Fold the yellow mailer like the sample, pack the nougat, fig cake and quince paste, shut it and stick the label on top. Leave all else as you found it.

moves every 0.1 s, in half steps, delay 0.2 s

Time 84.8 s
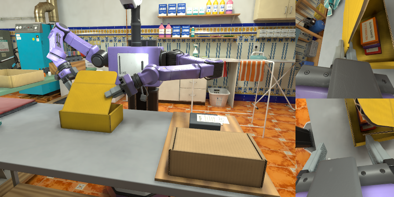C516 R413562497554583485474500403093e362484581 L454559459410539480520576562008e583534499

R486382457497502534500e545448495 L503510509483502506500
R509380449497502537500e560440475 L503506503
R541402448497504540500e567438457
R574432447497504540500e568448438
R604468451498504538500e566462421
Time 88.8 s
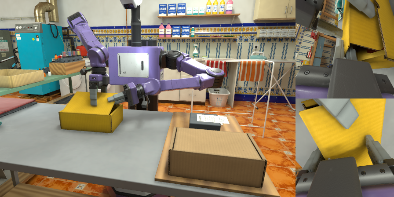C516 R443569469498599489479489403094e404475537 L455565462408525470513592536008e586545504

L527492513
R499502501 L552486519
R496502510509500497500 L580478525499502501500
R493502518516500496500 L595476530499502499500
R494504520518500496500 L580480522e556420554
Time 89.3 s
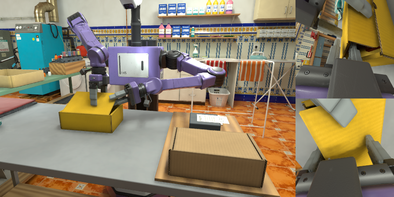C516 R443569469498599490479490403094e404475537 L463564465408525470514593535024e592541508

R496506516514500497500 L555486507500502497500e537442537
R497510508511500497500 L535492493500502497500e518474527
R499508504510502499500 L528494489497504497500e514500523
R499510504510502499500 L530496490497506497500
R497508503510502499500 L528494495497506497500
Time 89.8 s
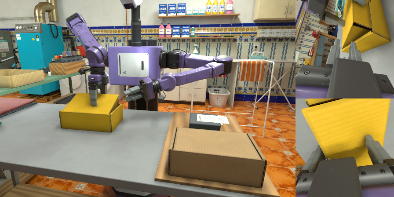C516 R443569471500600498479498402094e402476536 L476560467408526471515593534024e601530517

R497508503510500499500 L528494495499504496500
R497506503509500497500 L527494493497504494500
R496508504511500497500 L541494485496506493503
R499512504518500496500 L572490471493510487500
R499516504521502496500 L602484458492514483500
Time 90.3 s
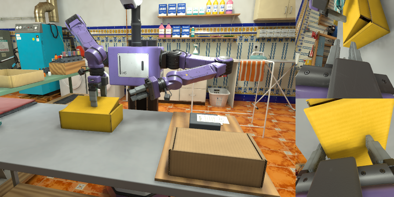C516 R443569472501600503479503402094e402478534 L481559466408528473519593532024e604531522

R497518503517502497500 L618480451489516480500
R497522503 L623484448489518480500
L623490446487518479500
R496508501510502499497 L625496444487518479503
R491478503507502499500 L623502443489516477500
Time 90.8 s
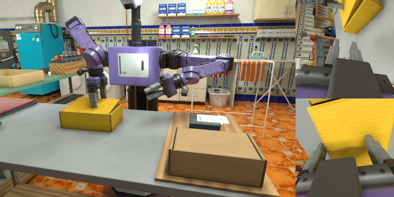C516 R443570472502600509479509403094e402481532 L503556457410538480533592522027e608528531

R472456500501502496469 L626508443489516477500
R438446494496502493500 L626508446489516477500
R407452488490502490471e422494541 L626508448489518477500
R387466485489500489500 L626508448489518477500
R384474482489500489476 L626512446489516477500
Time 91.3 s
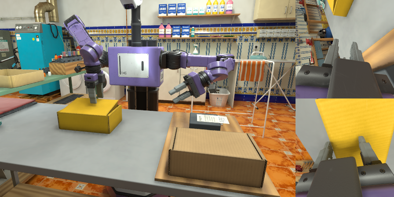C516 R437564471504600507479508403049e396478537 L530557445414550487549587509030e608527530

R388476484489500489500 L628512444489516477500
R403478487490502490489e453508527 L629512446489516477503e473510448
R425482490492500494500e453512529 L629512446489516477500e466512438
R449488494494500497500e469510520 L622520447489514477500
R473494496 L609536448490514479500
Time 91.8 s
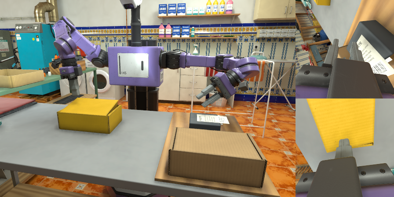C516 R414558468513599499479502402000e381480546 L557558434421561493562578494033e603528521

L584548457492510483500
L554554469496506487500
L527550482499502493500
L509532492
hold
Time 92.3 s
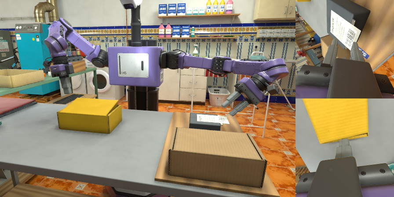C516 R409557468513599497479500402000e378481547 L576566425428569495569570484033e595530509

hold
hold
hold
R516504507
R534508514500500503500
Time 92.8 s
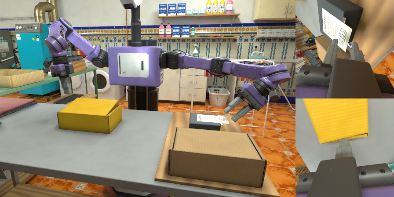C516 R409557468513599497479500402000e378481547 L576569424429570495570570484033e594531508

R562514526501500507500
R583518533503500511500
R600522539504500513500
R602528540504500513500
R583540533503500511500
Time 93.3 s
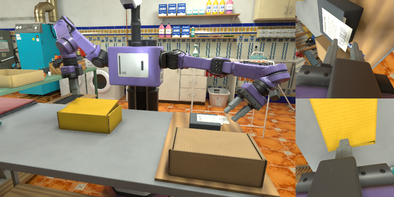C516 R422560473508600498479500402000e385477546 L576568424429570495570570484033e594531509

R558550524501500510500
R530554513501500507500
R514550506501500504500
R506540503
R503534503
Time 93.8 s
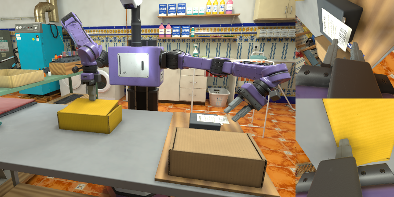C516 R434569477500600500479500402000e395475541 L576569424429570495570570484033e594531509

R501522501
hold
hold
hold
R501504501
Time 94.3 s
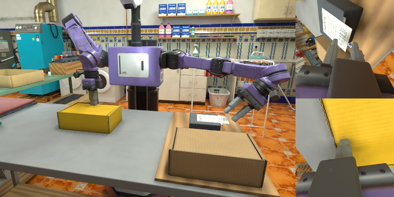C516 R434574478500600500479500402000e396476539 L576569424429570495570570484033e594531508

R504506501
R504508501e497506494
R504508501
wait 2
R500480500
R493454496
R466436483499498496500
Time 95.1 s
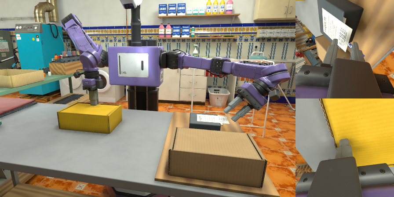C516 R434574478500600500479500402000e395477539 L576569425429570495570570484033e594531508

R438438471497500491500
R414450461497500486500
R404460457497500486500
R404466457497500486500
R413470460497500489500
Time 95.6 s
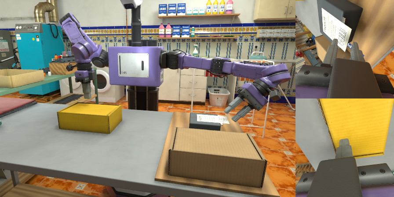C516 R424563473506600499479500402000e386477544 L576568425429570495570570484033e594531509

R431476470499500490500
R449482477499500493500
R470490487
hold
hold
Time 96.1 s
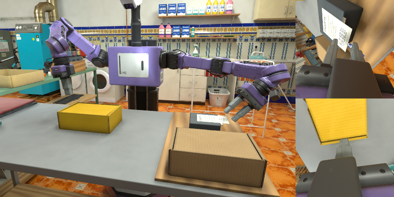C516 R409557466514599497479500402000e379481546 L576568424429570495570570484033e594531509

hold
L489510503
L477520506
L469528508
L472524508
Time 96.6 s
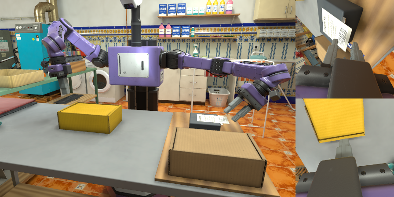C516 R408557465514599497479500402000e379481546 L575570425429570495570570484033e595531509

L479508507
L487488504
L494474503
L496472501500500500497
L496478501
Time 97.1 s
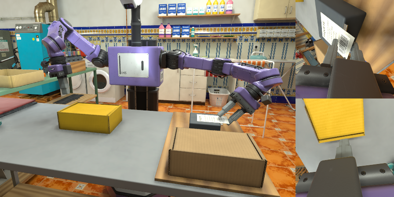C516 R408557465514599497479500402000e379481546 L571572426429570495570570484033e597531512

L499488501
hold
hold
hold
L500500500500500500470
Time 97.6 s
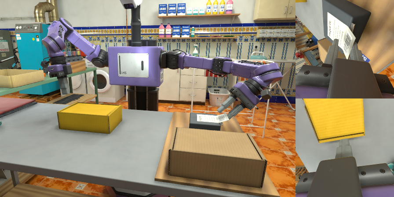C516 R408557466514599497479500402000e379481546 L570568426429570495570569484030e597530512

hold
hold
hold
L501488499
L501468499
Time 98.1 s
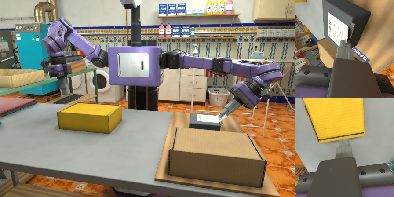C516 R408557466514599497479500402000e379481546 L570568426429570495570570484000e597530512

L504442499
L507420499
L507414499
L504418499
L503440500
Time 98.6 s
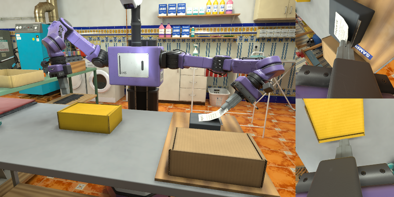C516 R408557465514599497479500402000e379481546 L571558426429570495570570484000e597527511

L501464499
hold
hold
hold
L470500510
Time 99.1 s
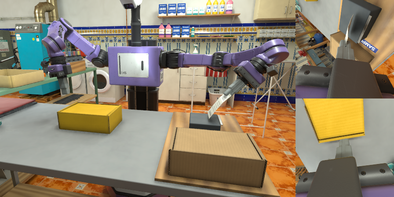C516 R408557466514599497479500402000e379481546 L572549426429570495570569484000e595524510

L438498517500500503500e521512524
L404496528501500504500e528514534
L385494532500500506500
L375492536500500506500
L370494536501500507500
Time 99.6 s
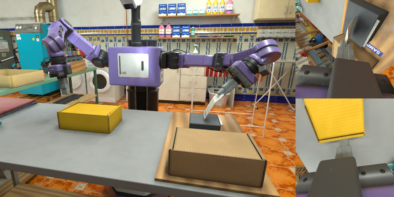C516 R408557466514599497479500402000e379482546 L561548428428570495569570484000e599526514

L370494536
L370494536503500506500
L370492536501500507500
L370492536501500507500
Re499500499 L370494536501500507500e487508482
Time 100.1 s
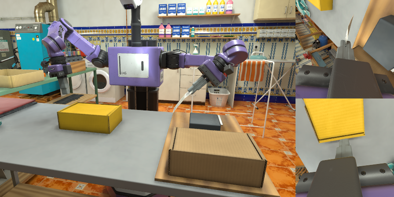C516 R408557465514599497479500402000e379482546 L534547436426567496567573485000e601526517

L370494536500500506500e482510476
L370498536501500507500
L370500536
L371502535501500507500
L371504535
